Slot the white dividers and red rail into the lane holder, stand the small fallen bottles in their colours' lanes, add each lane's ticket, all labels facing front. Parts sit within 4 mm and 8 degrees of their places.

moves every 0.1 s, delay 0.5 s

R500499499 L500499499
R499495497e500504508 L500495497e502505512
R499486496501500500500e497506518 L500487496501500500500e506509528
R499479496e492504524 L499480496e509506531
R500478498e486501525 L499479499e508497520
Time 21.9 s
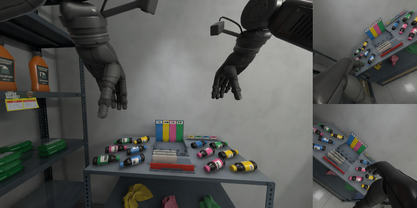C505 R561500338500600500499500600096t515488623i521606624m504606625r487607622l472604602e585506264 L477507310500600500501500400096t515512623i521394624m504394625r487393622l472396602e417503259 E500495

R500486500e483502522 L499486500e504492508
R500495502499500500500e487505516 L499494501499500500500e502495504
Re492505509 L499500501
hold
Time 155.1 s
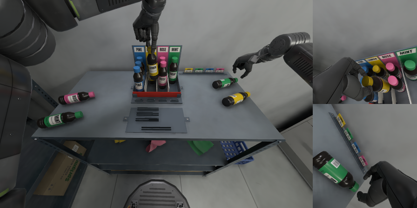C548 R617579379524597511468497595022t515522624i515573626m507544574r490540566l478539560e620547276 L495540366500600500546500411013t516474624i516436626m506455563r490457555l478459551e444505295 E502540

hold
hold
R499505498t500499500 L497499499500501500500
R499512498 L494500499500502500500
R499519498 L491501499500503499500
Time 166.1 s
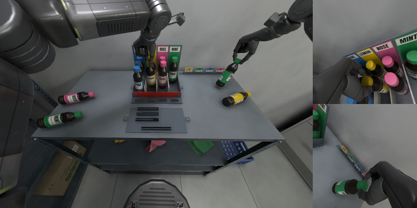C548 R601556374500600500469500595013t515526624i515564626m507545562r490543556l478542551e615536280 L492556368499600502544502410013t516473624i516436626m506455563r490457555l478459551e439511298 E502540

hold
Rt503518495
hold
hold
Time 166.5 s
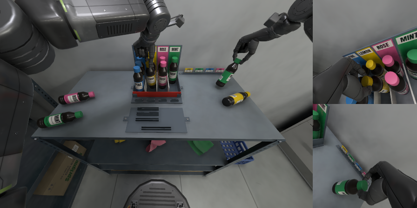C548 R601556374500600500469500595013t515526624i515564626m507545562r490543556l478542551e615536280 L492557369499600502544502410013t516473624i516436626m506455563r490457555l478459551e439511299 E502540

L498500498
L499498499
L499496499
L499494499
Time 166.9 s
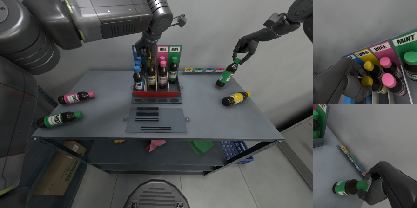C548 R600556374500600500469500595013t516526624i515564626m507545562r490543556l478542551e615536280 L493557369499600502544502410013t516473624i516436626m506455563r490457555l478459551e440512299 E502540

hold
hold
hold
hold
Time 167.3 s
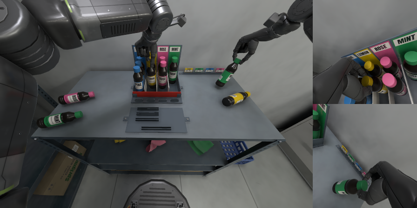C548 R601556374500600500468500595013t516526624i515564626m507545562r490543556l478542551e615536280 L493557369499600501544502410013t516473624i516436626m506455563r490457555l478459551e440511298 E502540

L497498498
L495499497501499499500
L494499496
L494500496501499500500
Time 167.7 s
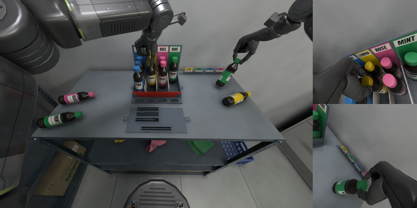C548 R601556374500600500469500595013t516526624i515564626m507545562r490543556l478542551e615536280 L493556369499600502544502410013t516473624i516436626m506455563r490457555l478459551e440511298 E502540

L496503497
Rt501519495 L498505498
L502505500
L505503502
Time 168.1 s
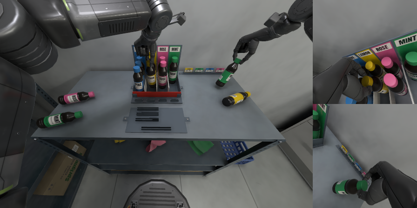C548 R601556374500600500469500595013t516526624i515564626m507545562r490543556l478542551e615536280 L492556369499600502545502411013t516473624i516436626m506455563r490457555l478459551e438511298 E502540

hold
L502503501499500500500
hold
hold
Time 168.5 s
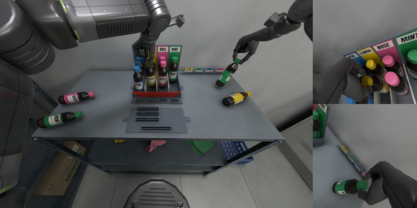C548 R601556374500600500469500595013t516526624i515564626m507545562r490543556l478542551e615536280 L492557368499600503545503411013t516473624i516436626m506455563r490457555l478459551e438511298 E502540

hold
R496488498500501501500 Lt501491498i501509498
R493478497499502503500 Lt499500500i500501500
R485468496497504511500 Lt500501500i500499500
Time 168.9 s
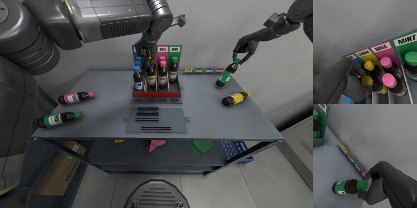C548 R601556374500600500469500595013t516526624i515564626m507545562r490543556l478542551e615536280 L493557369499600502545503411013t516473624i516436626m506455563r490457555l478459551e440512299 E502540

R475466493494506521500 Lt500502500i500499500
R463471489493510528500 Lt500502500i500498500
R453480486493513530500e508506492 L499499498t500502500i500497500
R446489483495515530500 L499488498t500505500i500493499m500501504r500502504l500500502
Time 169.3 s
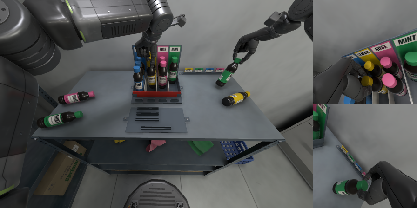C548 R600553374499600500470500595013t516526624i515564626m507545562r490543556l478542551e614535280 L493557369499600502545503411014t515474624i516435626m506455563r490457555l478459551e440512299 E502540

R443495481496516529500 L497475496t500503500i500495499m500502507l500501503e503489494
R440497480498516524500 L482467487500501500500t500501500m500501508r500502507l501503504
R438497480499516516500 L464467475500502500500m500500507r500500504l501502505
R435495481500516505500 L447474465501502500500m500500505r500500503l500500503
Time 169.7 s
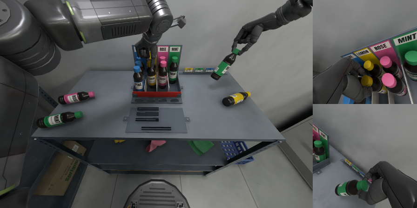C548 R587543370469595494481500598013t515526624i515564626m507545562r490543556l478542551e613534281 L493558369499600502545502411017t515476624i516433626m506455563r490457555l478459551e440512299 E502540

R431495481499516496500e489482508 L438480459501503500500r500500502l500500503e433488472
R432494483499517491500 L436488457500503500500r500500502e433494468
R435495486498517490500 L436493456499503500500r500500502l501501502e433501464
R442495496497518490500 L438505457499503500500r500500502e435512464
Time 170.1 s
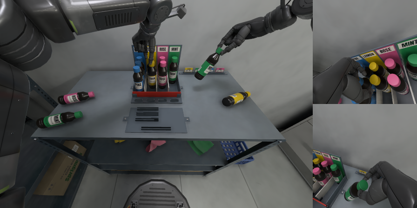C548 R564541364441581501501500600013t515526624i515564626m507545562r490543556l478542551e619539275 L488549365498600502544503410022t515479624i516428625m506456571r490459562l479461555e433507295 E502540

R451495508497518491500 L440516458500504500500e436521462
R464496517497516492500 L442529460500504500500r500501501e438529461
R477497519498513494500 L444536461500504500500
R489497513 L448543463499503500500
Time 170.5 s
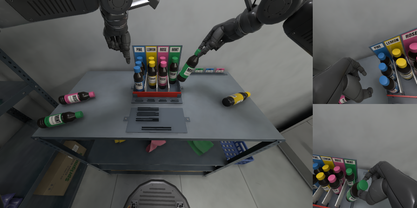C548 R540540359449585512522500597013t515526624i515564626m507545562r490543556l478542551e614531280 L465543350499600503541503409021t515479624i516428625m506457574r490459564l478461558e409504284 E502540

R497498506500503499500 L451547464499503500500
L452548465499503501500
L454546467500503501500
L460540471
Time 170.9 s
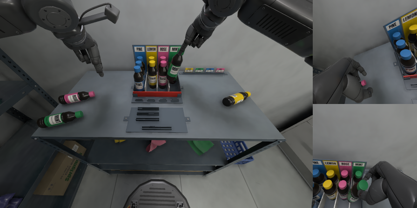C548 R526540364462591517542500591013t515526624i515564626m507545562r490543556l478542551e597522290 L444552336499600504536504407021t515479624i516428625m506457574r490460566l479461559e386514269 E502540

L469531477500502500500
L483517487
L494506494
hold
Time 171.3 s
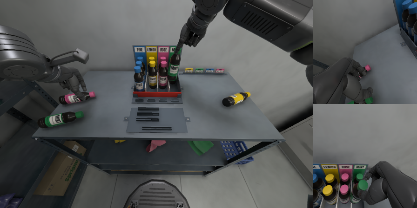C548 R525540366464591518544500590013t515526624i515564626m507545562r490543556l478542551e594521292 L425570323499600504533504406021t515479624i516428625m506457574r490460566l479461559e370533251 E502540

hold
hold
hold
R501498498
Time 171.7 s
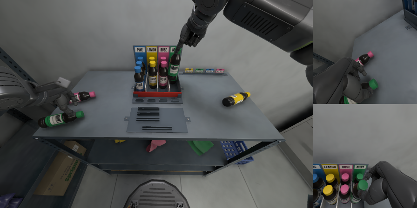C548 R525540366464591518544500590013t515526624i515564626m507545562r490543556l478542551e594521292 L417579317500600504531504405021t515479624i516428625m506457574r490460566l479461559e366544240 E502540

R503498498 L501498500
hold
hold
hold
Rt504519495
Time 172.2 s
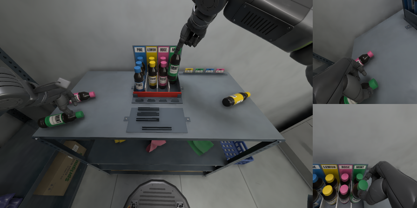C548 R525540366464591518544500590013t515526624i515564626m507545562r490543556l478542551e594521292 L417579317499600503531504405021t515479624i516428625m506457574r490460566l479461559e366544240 E502540

hold
R501499499500501499500
R502499500499501498500
R503499500499501496500
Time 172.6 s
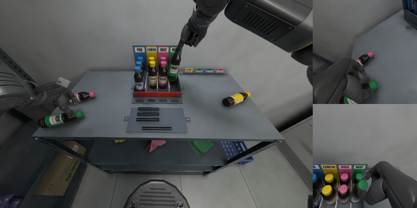C548 R525540366463591518544500590013t515526624i515564626m507545562r490543556l478542551e594521291 L417579317499600503531504405021t515479624i516428625m506457574r490460566l479461559e366544240 E502540

R504499501498500494500
R504502501498500494500
R504507502499500495500
R503511502499501496500
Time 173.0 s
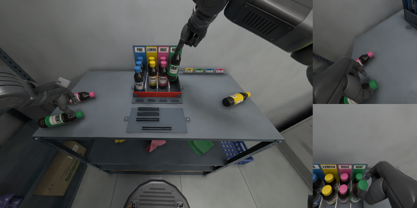C548 R525540366465592518545500589013t516526625i515564626m507545562r490543556l478542551e594521292 L417579317499600503531504405021t515479624i516428625m506457574r490460566l479461559e366544240 E502540

R502512502
R501508501
hold
Rt500518494
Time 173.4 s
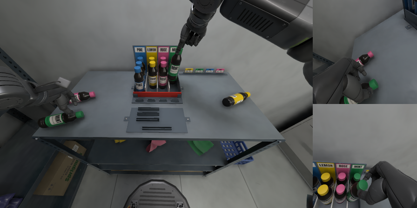C548 R527541367472595516545499589013t517526625i515564626m507545562r490543556l478542551e592520292 L417579317499600504531504405021t515479624i516428625m506457574r490460566l479461559e366544240 E502540

L501499499
hold
R501500499
R501496498
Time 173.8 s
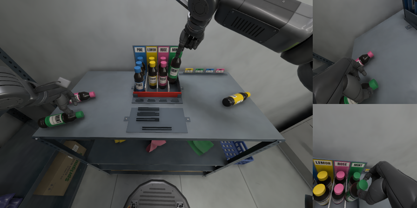C548 R527545367474595516546498589013t517527625i515564626m507545562r490543556l478542551e591521293 L417579317499600504531504405021t515479624i516428625m506457574r490460566l479461559e366544241 E502540

R501491498
R501487498
R501485498
R501489498
R501494499
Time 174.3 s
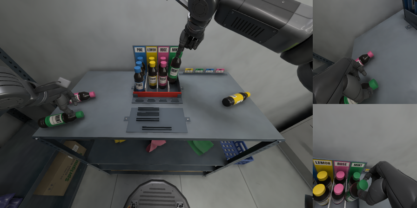C548 R527545368474595516546498589013t516527624i515564626m507545562r490543556l478542551e591521293 L417579317499600503531503405021t515479624i516428625m506457574r490460566l479461559e366544241 E502540

hold
hold
hold
hold
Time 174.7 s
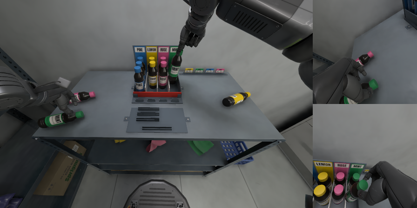C548 R527541367474595515546498589013t516526624i515564626m507545562r490543556l478542551e590520293 L417579317499600503531503405021t515479624i516428625m506457574r490460566l479461559e366544240 E502540

R502499499
hold
hold
R502498498500499499500
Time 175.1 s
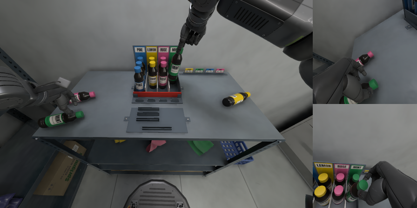C548 R527541367474595515546498589013t516526624i515564626m507545562r490543556l478542551e590520293 L417579317499600503531504405021t515479624i516428625m506457574r490460566l479461559e366544240 E502540

R502498497500499498500
R503499495500499497500
R504500494500499496500
R504503496500499496500
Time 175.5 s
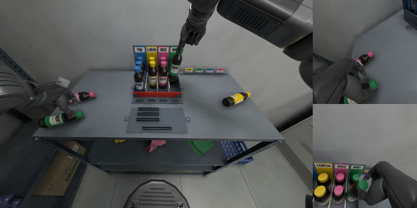C548 R527541367474595515546498589013t516526624i515564626m507545562r490543556l478542551e590520293 L417579317499600504531504405021t515479624i516428625m506457574r490460566l479461559e366544240 E502540

R504507498
R502510500500500499500
R502511500
hold
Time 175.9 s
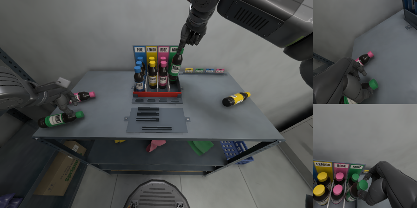C548 R528541367476596515544497590013t516526624i515564626m507545562r490543556l478542551e590519293 L417579317499600503531504405021t515479624i516428625m506457574r490460566l479461559e366544240 E502540

hold
R501498499
hold
hold
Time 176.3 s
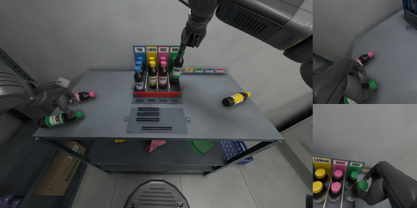C548 R529544366479597515544496590013t516526624i515564626m507545562r490543556l478542551e591521293 L417579317499600503531504405021t515479624i516428625m506457574r490460566l479461559e366544240 E502540

R500503500500500498500e497497500
R499509501500501497500
R498517502499501496500
R498521502499501497500
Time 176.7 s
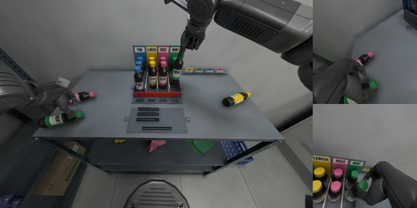C548 R529546367479597515544496590013t516526624i515564626m507545562r490543556l478542551e591521293 L417579317499600503531504405021t515479624i516428625m506457574r490460566l479461559e366544240 E502540

R499520502
R501514500
R502508499
hold
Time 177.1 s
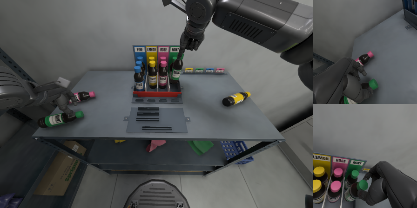C548 R529547367482597515544495590013t516526624i515564626m507545562r490543556l478542551e590520293 L417579317499600503531503405021t515479624i516428625m506457574r490460566l479461559e366544240 E502540

R501499499
hold
hold
R500498499500500499500
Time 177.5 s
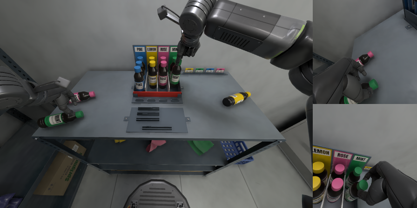C548 R528555368484598514545495589013t516526624i515564626m507545562r490543556l478542551e590524295 L417579317499600503531503405021t515479624i516428625m506457574r490460566l479461559e366544240 E502540

R499499500499500498500
R498499501499500497500
R498499501498500497500
R498499501
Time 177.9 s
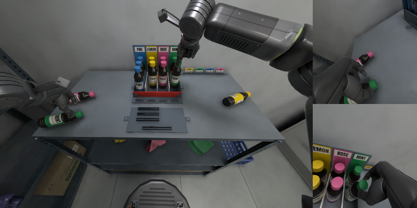C548 R528556368484598514545494589013t516526624i515564626m507545562r490543556l478542551e590524295 L417579317499600504531504405021t515479624i516428625m506457574r490460566l479461559e366544240 E502540

R499499501499500498500
R500502500
R501505499
hold
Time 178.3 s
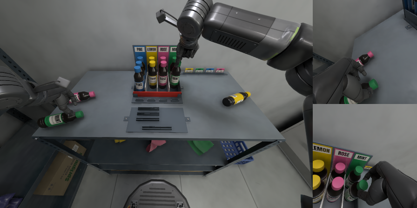C548 R527556368487598513544494589013t516526624i515564626m507545562r490543556l478542551e587524296 L417579317499600504531504405021t515479624i516428625m506457574r490460566l479461559e366544240 E502540

hold
R501503499t501514497i502486496
Rt500505499i500495499
Rt500499500i500501500
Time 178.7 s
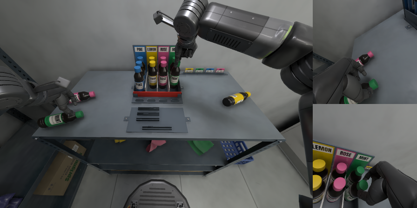C548 R527556369489599511544494590013t516526624i515564626m507545562r490543556l478542551e586523296 L417579317499600503531503405021t515479624i516428625m506457574r490460566l479461559e366544240 E502540

Rt500499500i500501500
Rt500498500i500502500
R501498499t500498500i500502500
R501487499t499495500i500507500m500499502r500499501l500499501
R500477498500499500500m500499506r500499502e495487497
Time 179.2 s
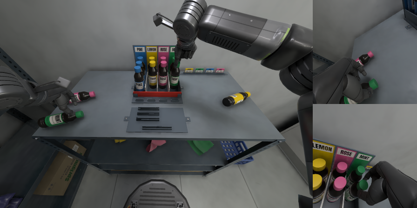C548 R527557369489599512544494589014t516526624i515565626m507545562r490543556l478542551e586524297 L417579317499600504531504405021t515479624i516428625m506457574r490460566l479461559e366544241 E502540

R492473499499491499500t499498500i500504499r500498506l500498503
R482476500498482498500m500500506r500499504l501498506
R474484502498474497500m499500506l501499504
R472492502498471497500m499500505r501498503
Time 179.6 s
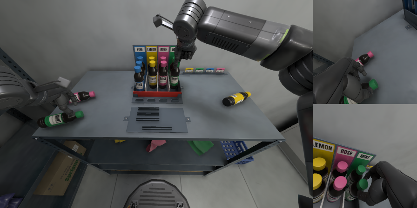C548 R527558369489599511544495589018t516524624i515568626m507545562r490543556l478542551e586524296 L417579317499600503531503405021t515479624i516428625m506457574r490460566l479461559e366544240 E502540

R471499502498469496500m500500504r501498503l501500502
R471501501498470496500m500500502r500499503l500500502
R471501501499469496500r500500502e485506506
R471500500500470496500l500500501e484506506
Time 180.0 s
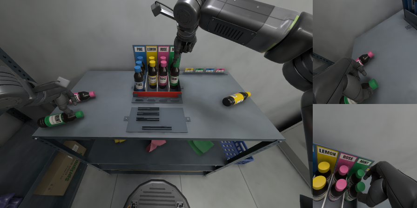C548 R522549369490599508531496595022t515521624i515572625m507544569r490541561l478540556e583520296 L417578317499600504531504405021t515479624i516428625m506457574r490460566l479461559e366544240 E502540

R471501500500470496500r500501502e480506507
R471501500500471496500l501499501e476506507
R476500501501475497500
R481500500501480498500
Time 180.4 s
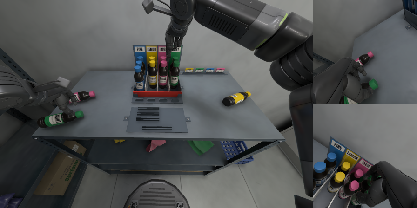C548 R511549370493600502493498600022t515521624i515573625m506544574r490539564l478540558e577523299 L417578317499600503531503405021t515479624i516428625m506457574r490460566l479461559e366543240 E502540

R491500499501488499500
R497499499
R501498499
hold
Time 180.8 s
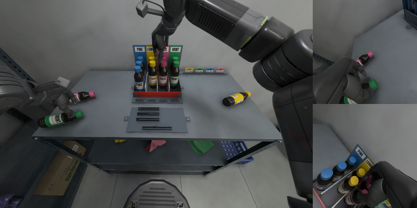C548 R500550370499600499456500590022t515521624i515573625m506544574r490540566l479539559e570525301 L417579317499600504531504405021t515479624i516428625m506457574r490460566l479461559e366543240 E502540

hold
R501504499
R501509499
R501513499
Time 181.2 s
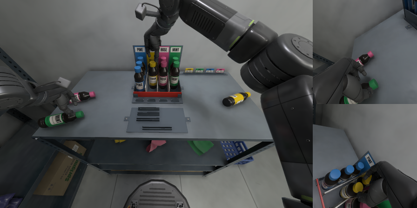C548 R497550371500600500443500582022t515521624i515573625m506544574r490540566l479539560e567526302 L417579317499600503531503405021t515479624i516428625m506457574r490460566l479461559e366543240 E502540

R501514499
R501512498
R501509498
R502504499
